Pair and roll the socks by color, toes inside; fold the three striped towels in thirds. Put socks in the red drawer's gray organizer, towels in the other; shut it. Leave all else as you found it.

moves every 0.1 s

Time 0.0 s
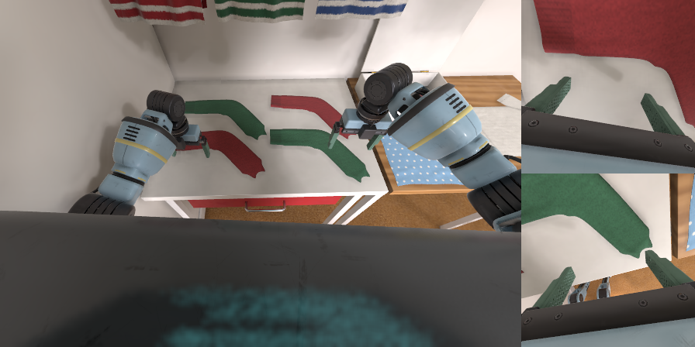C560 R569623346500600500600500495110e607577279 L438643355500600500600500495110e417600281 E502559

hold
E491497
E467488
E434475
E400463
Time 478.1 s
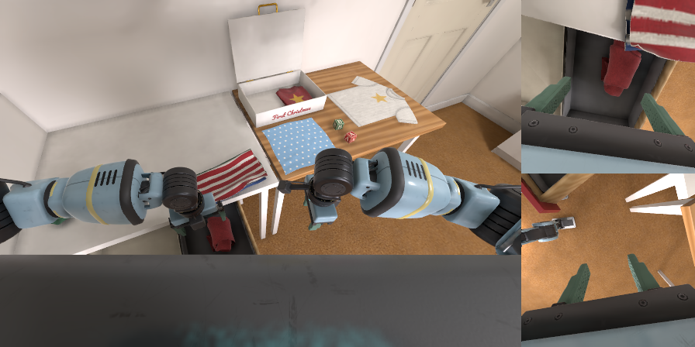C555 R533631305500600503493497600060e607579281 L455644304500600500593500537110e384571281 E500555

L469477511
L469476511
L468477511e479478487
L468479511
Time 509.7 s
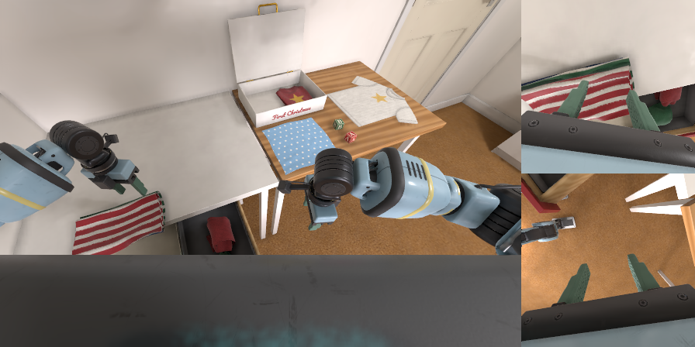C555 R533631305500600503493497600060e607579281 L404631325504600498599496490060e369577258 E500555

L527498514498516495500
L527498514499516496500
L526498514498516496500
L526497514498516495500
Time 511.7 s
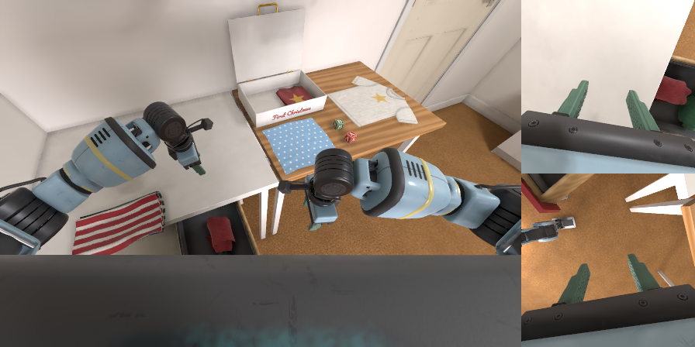C555 R533631305500600503493497600060e607579281 L450629350509598518537514408060e394583282 E500555

L515501508514510502500
L515501508514510503500
L515501508514511503500
L515501508514511503500
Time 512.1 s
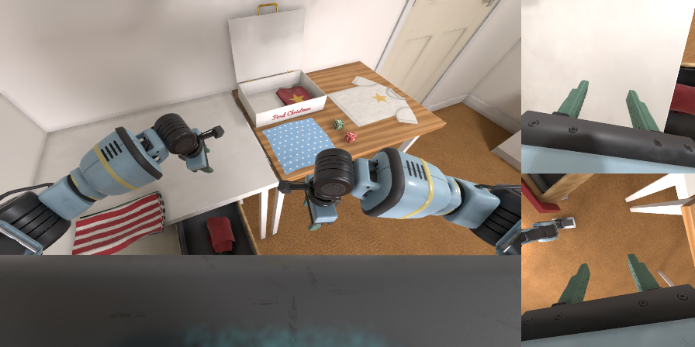C555 R533631305500600503493497600060e607579281 L457630354511591539520537409060e395584281 E500555

L515500508514511502500
L516500508514511502500
L515500507514510503500
L516501507514510503500
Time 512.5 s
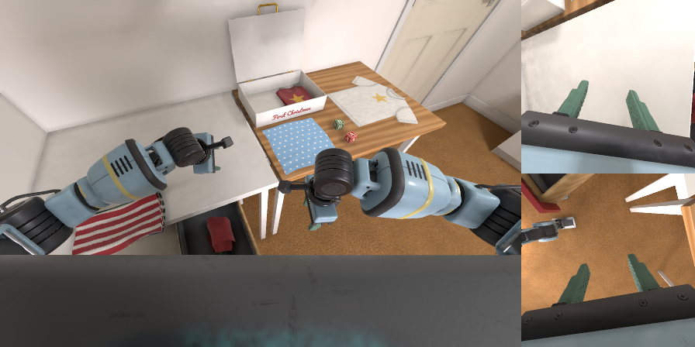C555 R533631305500600503493497600060e607579281 L464630357515582555504555417060e395587280 E500555

L516500507514511502500
L516500507514511502500
L516499507514511503500
L516500507514511503500
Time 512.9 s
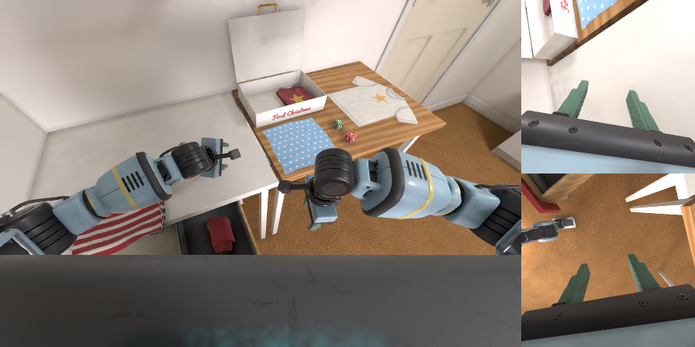C555 R533631305500600503493497600060e607579281 L471630360522570568490571431060e396589278 E500555

L516499507514510503500
L515500506513510502500
L510500503508506501500
L503500501
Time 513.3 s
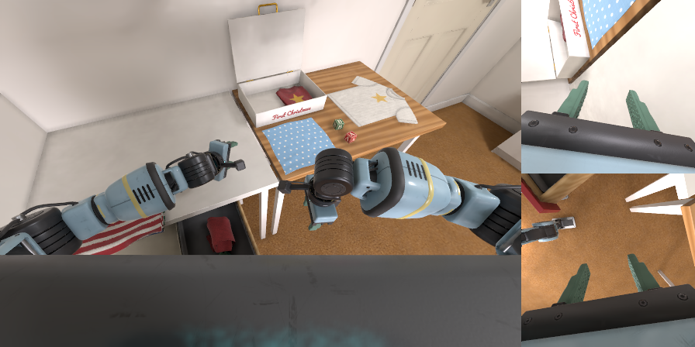C555 R533631305500600503493497600060e607579281 L477630363530558576479582446060e398592277 E500555

hold
L500500500500500500500
R499500502501500500500
R493501512506503499500
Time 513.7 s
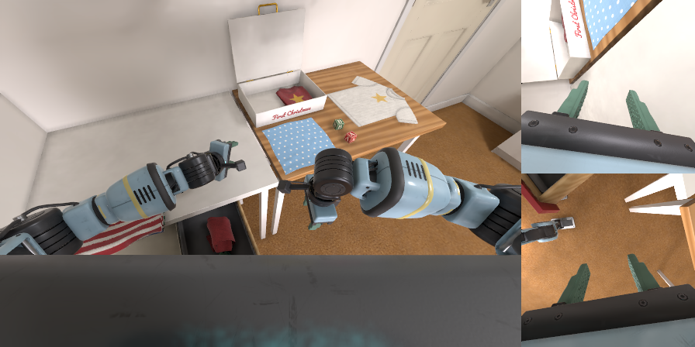C555 R533631306500600505494495600060e607579281 L477630363530557576479582446060e398592277 E500555

R487501522512506498500
R485501527515507498500
R484501528516507498500
R484500527516507498500
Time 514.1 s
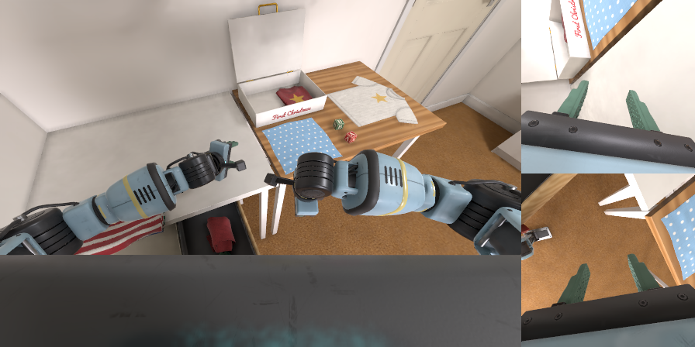C555 R526631317505596526503474596060e600581285 L477630363530558576479582446060e398592277 E500555

R484500527516507498500
R485500528516506498500
R485500527516506498500
R485499527516507498500
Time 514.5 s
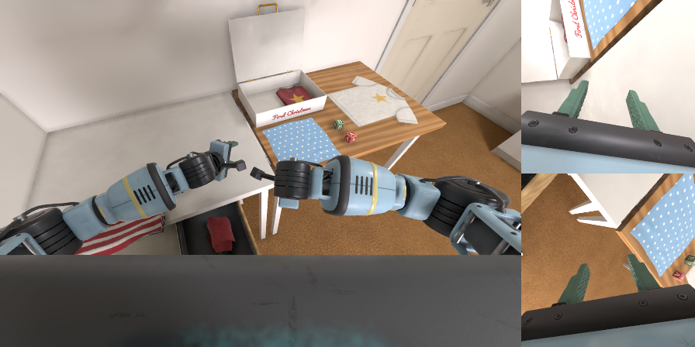C555 R520631329512587547511452587060e591583288 L477630363530558576479582446060e398592277 E500555

R485499526515507498500
R484499527515507498500
R484500526515507497500
R485499526516506497500e472500506
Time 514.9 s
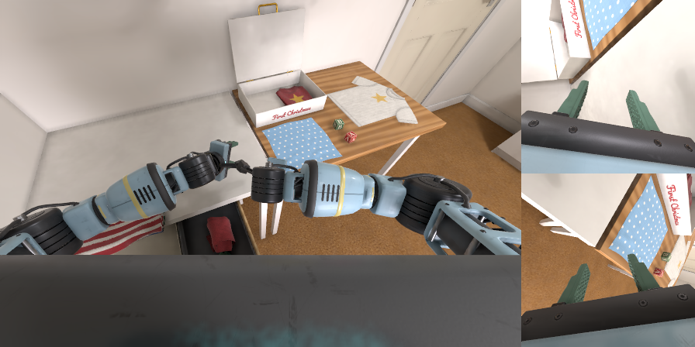C555 R513631340521574564517433572060e579585291 L477630363530558576479582446060e398592277 E500555

R485499526516506498500e473499505
R485498526516507498500
R486499523514506498500
R491499514509503499500
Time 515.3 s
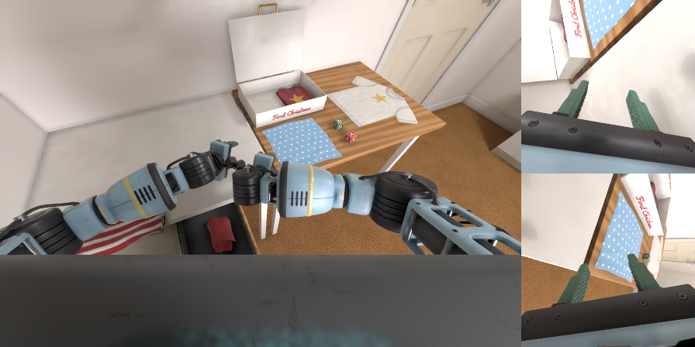C555 R507630351529558576520419554060e567585293 L477630363530558576479582446060e398592277 E500555

R497500504503501500500
hold
hold
hold
hold
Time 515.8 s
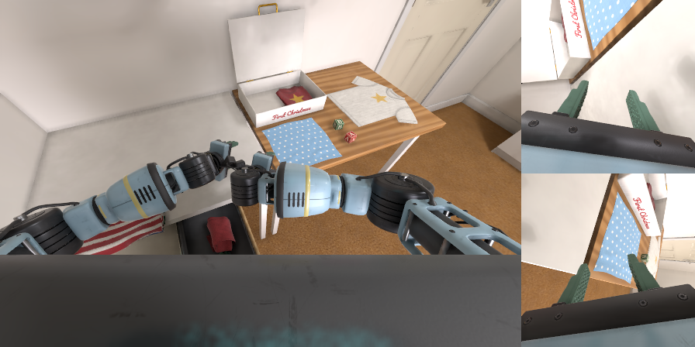C555 R507631351530557576521418553060e565585293 L477630363530557576479582446060e398592277 E500555

hold
R500501500
hold
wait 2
Le501504498
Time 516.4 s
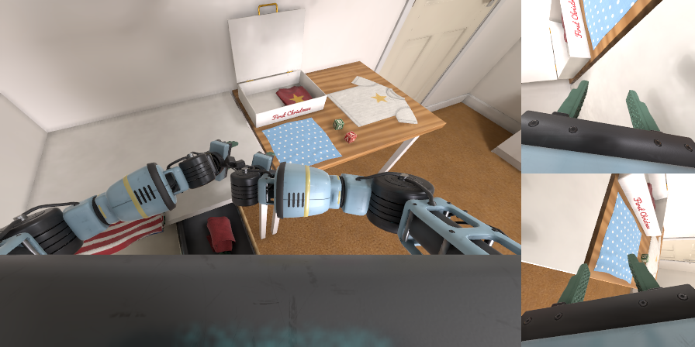C555 R507631351530557576521418553060e565585293 L477630363530557576479582446060e398592277 E500555

Le505513491
Le510520485
Le512522483
L500501500e514523483
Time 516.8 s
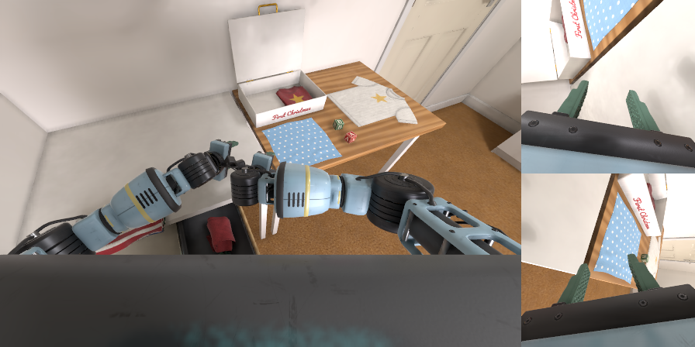C555 R507631351529557576521418553060e565585293 L477630363530558576479582446060e401599272 E500555

Le516523483
L500500500e519521483
Le521520482
Le523519483
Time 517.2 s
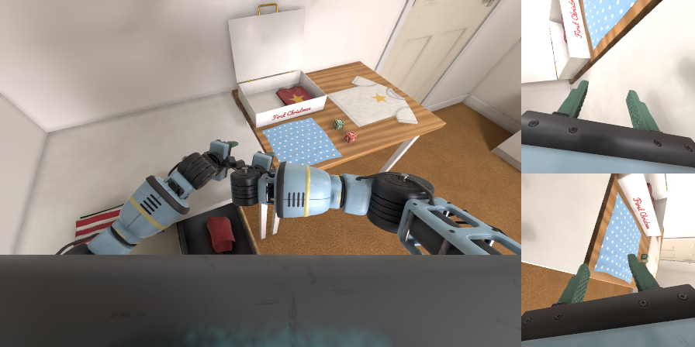C555 R507631351530557576521418553060e565585293 L477630363530557576479582447060e409608265 E500555

Le524518483
L501500500e526516484
L501500499e520511489
Le509505495
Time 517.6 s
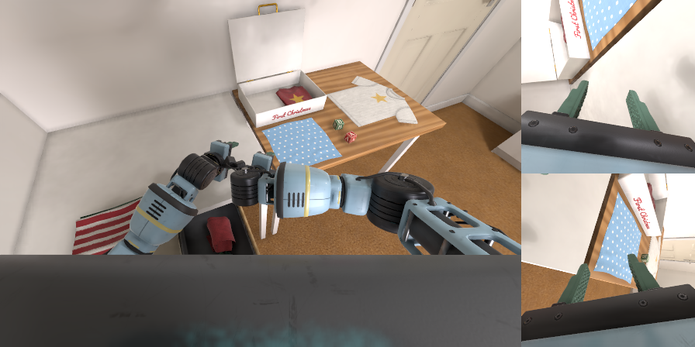C555 R507631351529557576521418553060e565585293 L477630363530557576479582447060e418614259 E500555

hold
hold
hold
L500500500 B499500502
B497500509
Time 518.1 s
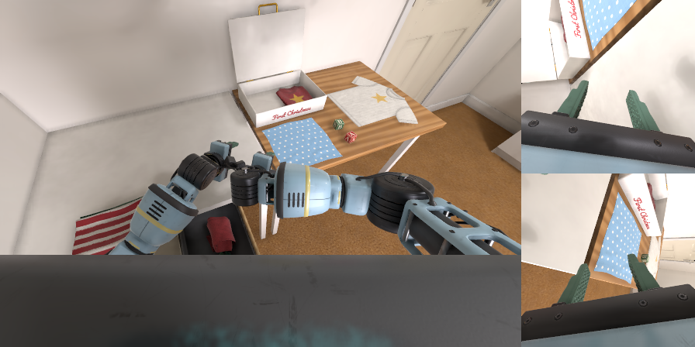C555 R507631351529557576521418553060e565585293 L477630363530557576479582447060e419615258 E500555

B493501520
B488501532
B483501543
B480501553
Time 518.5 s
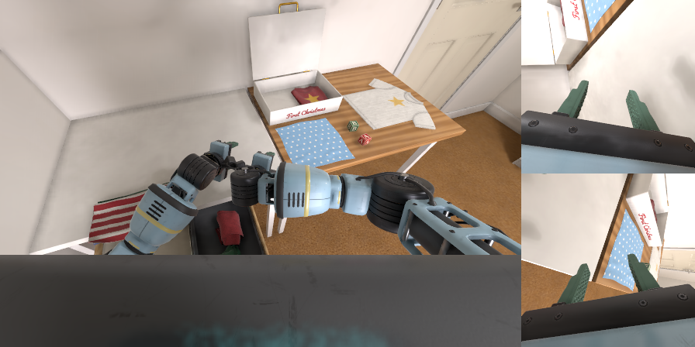C555 R507631351530557576521418554060e565585292 L477630363530557576479582447060e419614258 E500555

B477502562
B474502569
B472501574
B472501577
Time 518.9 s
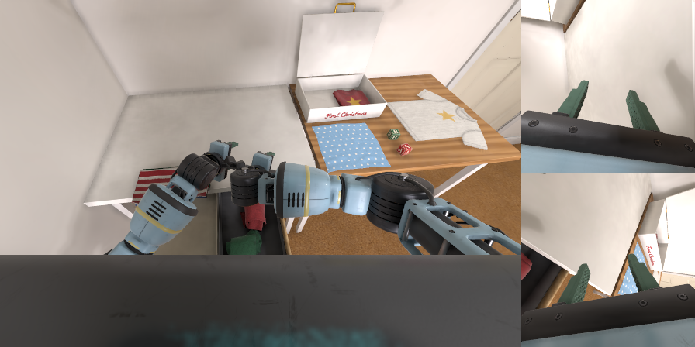C555 R507631351530557576521418553060e565585292 L477630363530557576479582447060e419614258 E500555

B471501578
B471501578
B472501576
B474501572
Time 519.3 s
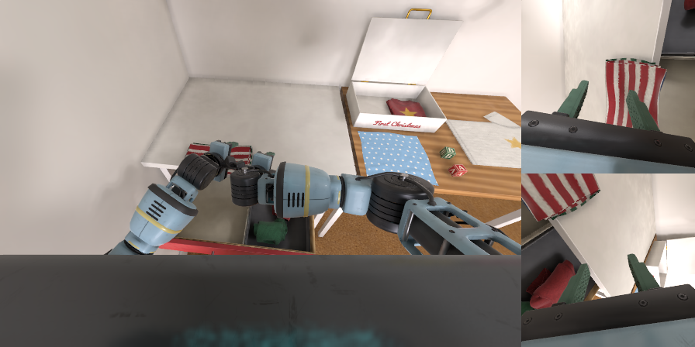C555 R507631351530557576521418553060e565585293 L477630363530557576479582447060e419614258 E500555

R501500500 B476502565
B479502557
B482501548
B486501538
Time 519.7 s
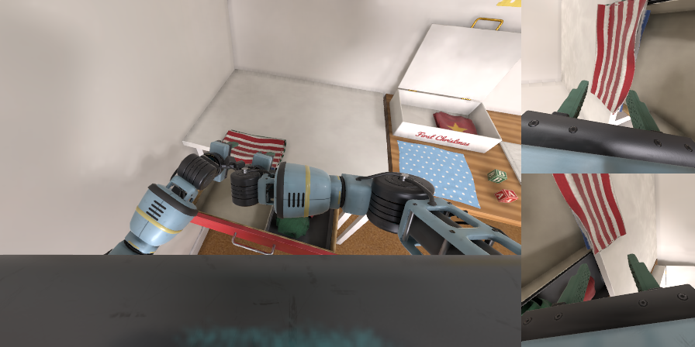C555 R507631351530557576521418553060e564585293 L477630363530557576479582447060e418614256 E500555

B490501527
B495500515
hold
hold
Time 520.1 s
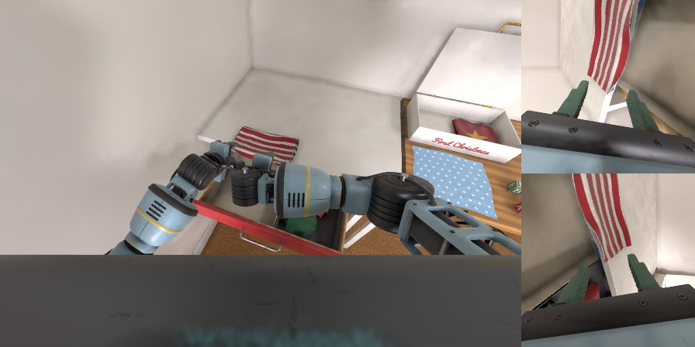C555 R507631351530557576521418553060e565585293 L477630363530557576479582447060e419615258 E500555

hold
hold
hold
R502511508505500498506 L502510508504500498506
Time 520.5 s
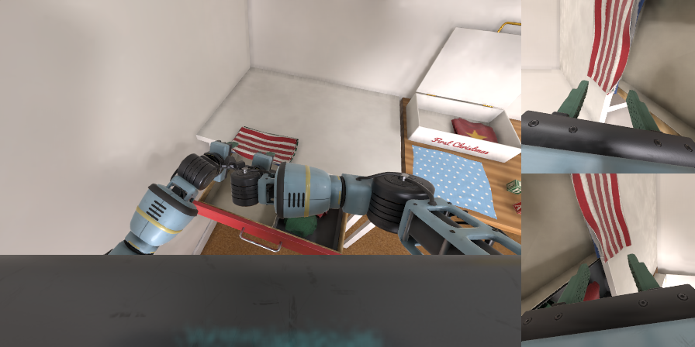C555 R507631351530557576521418553060e565585293 L477630363530557576479582447060e419615258 E500555

R505521516509501496500 L505521516509501497500
R506527519510501496500 L505527519511501496500
R505525519511501496500 L505525519511501495500
R505526517511500496500 L505525518511500496500
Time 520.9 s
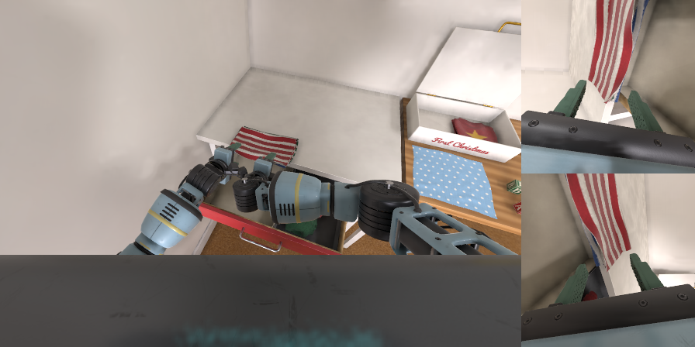C555 R509641358534544583516410541066e560589290 L479639370534544583484590459066e423616258 E500555

R504523516510500496500 L505523517511500496500
R503515510506500498500 L503515510
R501505504503500499500
L500499501501500500500
